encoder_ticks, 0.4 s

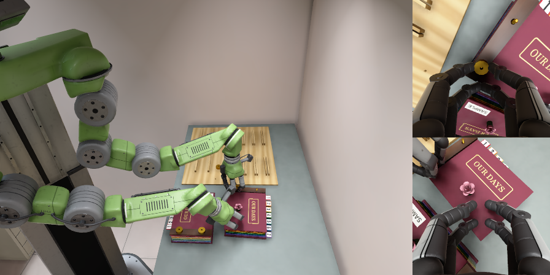R joints -56 41 11 35 39 -68 72, 405 422 67, 3 58 -82, 100 -5 0, 12, tips 18 -14 146, 18 14 147, -18 14 147, -18 -13 146. L joints 56 -18 66 55 133 130 -123, 306 534 62, 0 0 -100, 94 -34 0, 17, tips 20 16 147, 18 -17 147, -18 -5 143, -18 5 143. Torso joints 697. Base. Camera 864 -87 904, -61 55 -57, 70 71 -7
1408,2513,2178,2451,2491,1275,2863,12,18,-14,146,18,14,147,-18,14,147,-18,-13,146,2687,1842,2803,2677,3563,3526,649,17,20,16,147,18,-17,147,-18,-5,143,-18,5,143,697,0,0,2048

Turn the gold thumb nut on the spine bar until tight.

1408,2516,2172,2446,2490,1280,2860,12,18,-14,146,18,14,146,-18,16,148,-18,-16,148,2697,1831,2836,2644,3574,3508,432,2,19,-4,137,19,11,134,-18,12,133,-18,-11,135,697,0,0,2048
